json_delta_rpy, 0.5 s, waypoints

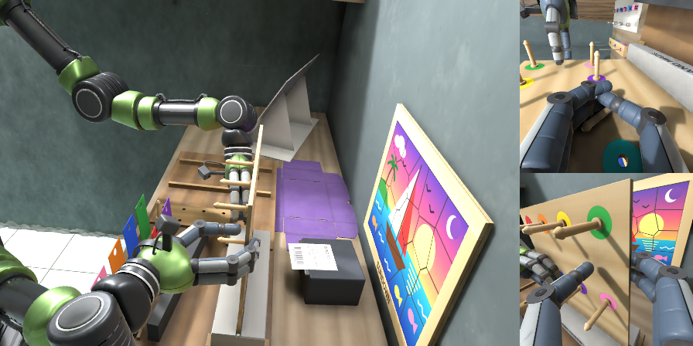R 631 -392 229, 91 42 0, 42 -91 0, 34, tips 0 -25 145, 12 26 148, -12 27 148. L 651 -244 161, -3 -97 -26, 7 25 -96, 0, tips 0 -2 139, 12 -2 143, -12 -3 143. Base. Camera 565 -845 614, 16 85 -50, 99 -13 9

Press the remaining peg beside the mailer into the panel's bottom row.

{"right": {"position": {"x": 0.8, "y": -0.1, "z": -0.2}, "rotation": {"roll": 0.1, "pitch": 0.1, "yaw": 0.0}, "grip": 0.12, "thumb": {"thumb_x": 0.0, "thumb_y": -0.2, "thumb_z": -0.4}, "index": {"index_x": 0.0, "index_y": -7.6, "index_z": -3.3}, "middle": {"middle_x": 0.0, "middle_y": -8.2, "middle_z": -2.0}}, "left": {"position": {"x": 0.9, "y": -0.1, "z": -0.1}, "rotation": {"roll": 0.1, "pitch": 0.1, "yaw": 0.0}, "thumb": {"thumb_x": 0.0, "thumb_y": -13.0, "thumb_z": -9.0}, "index": {"index_x": 0.0, "index_y": 14.0, "index_z": -7.0}, "middle": {"middle_x": 0.0, "middle_y": 13.1, "middle_z": -7.0}}, "base": {"forward": 0.0, "left": -0.1, "turn_left": 0.0}}
